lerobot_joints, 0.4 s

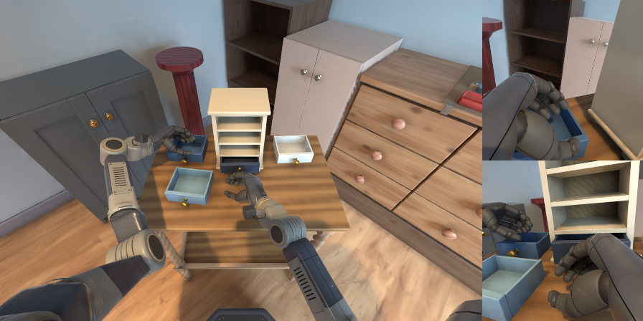R joints -30 -3 7 99 23 -22 24, 494 38 796, 35 73 -59, 92 -12 38, 20, tips 16 29 125, 21 65 125, 4 64 125, -12 65 122, -28 68 110. L joints 7 40 23 58 52 -75 -28, 651 181 827, 11 -76 -64, -96 10 -27, 41, tips 15 -19 124, 21 -75 126, 4 -75 125, -12 -76 122, -28 -78 109. Torso joints 489. Base. Head 0 48. Camera 111 1 1349, 67 0 -74, 0 -100 0
{"right_j1.pos": -30.5, "right_j2.pos": -3.0, "right_j3.pos": 7.4, "right_j4.pos": 99.3, "right_j5.pos": 23.2, "right_j6.pos": -21.8, "right_j7.pos": 23.8, "right_grip.pos": 21, "right_thumb_x.pos": 15.6, "right_thumb_y.pos": 29.4, "right_thumb_z.pos": 124.7, "right_index_x.pos": 20.8, "right_index_y.pos": 64.6, "right_index_z.pos": 125.2, "right_middle_x.pos": 3.9, "right_middle_y.pos": 63.9, "right_middle_z.pos": 125.3, "right_ring_x.pos": -12.3, "right_ring_y.pos": 64.7, "right_ring_z.pos": 121.6, "right_little_x.pos": -27.8, "right_little_y.pos": 67.6, "right_little_z.pos": 109.6, "left_j1.pos": 6.7, "left_j2.pos": 40.3, "left_j3.pos": 22.9, "left_j4.pos": 58.2, "left_j5.pos": 52.3, "left_j6.pos": -74.8, "left_j7.pos": -27.8, "left_grip.pos": 43, "left_thumb_x.pos": 15.3, "left_thumb_y.pos": -18.8, "left_thumb_z.pos": 124.2, "left_index_x.pos": 21.0, "left_index_y.pos": -75.1, "left_index_z.pos": 125.6, "left_middle_x.pos": 4.1, "left_middle_y.pos": -75.4, "left_middle_z.pos": 125.2, "left_ring_x.pos": -12.4, "left_ring_y.pos": -75.9, "left_ring_z.pos": 121.7, "left_little_x.pos": -27.5, "left_little_y.pos": -77.7, "left_little_z.pos": 109.4, "t1.pos": 489.4, "forward.pos": 0.0, "left.pos": 0.0, "turn_left.pos": 0.0, "pan.pos": 0.0, "tilt.pos": 48.0}

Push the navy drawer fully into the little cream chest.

{"right_j1.pos": -29.1, "right_j2.pos": 2.6, "right_j3.pos": 9.1, "right_j4.pos": 94.2, "right_j5.pos": 28.6, "right_j6.pos": -23.7, "right_j7.pos": 17.5, "right_grip.pos": 21, "right_thumb_x.pos": 15.6, "right_thumb_y.pos": 29.4, "right_thumb_z.pos": 124.7, "right_index_x.pos": 20.8, "right_index_y.pos": 64.1, "right_index_z.pos": 125.2, "right_middle_x.pos": 3.5, "right_middle_y.pos": 64.7, "right_middle_z.pos": 125.5, "right_ring_x.pos": -12.3, "right_ring_y.pos": 65.0, "right_ring_z.pos": 121.6, "right_little_x.pos": -27.9, "right_little_y.pos": 67.7, "right_little_z.pos": 109.5, "left_j1.pos": 6.7, "left_j2.pos": 40.3, "left_j3.pos": 22.9, "left_j4.pos": 58.4, "left_j5.pos": 52.4, "left_j6.pos": -74.9, "left_j7.pos": -27.7, "left_grip.pos": 43, "left_thumb_x.pos": 15.4, "left_thumb_y.pos": -18.6, "left_thumb_z.pos": 124.2, "left_index_x.pos": 20.9, "left_index_y.pos": -75.1, "left_index_z.pos": 125.6, "left_middle_x.pos": 4.1, "left_middle_y.pos": -75.6, "left_middle_z.pos": 125.4, "left_ring_x.pos": -12.5, "left_ring_y.pos": -76.2, "left_ring_z.pos": 121.6, "left_little_x.pos": -27.6, "left_little_y.pos": -78.3, "left_little_z.pos": 109.4, "t1.pos": 489.3, "forward.pos": 0.0, "left.pos": 0.1, "turn_left.pos": 0.0, "pan.pos": 0.1, "tilt.pos": 48.0}
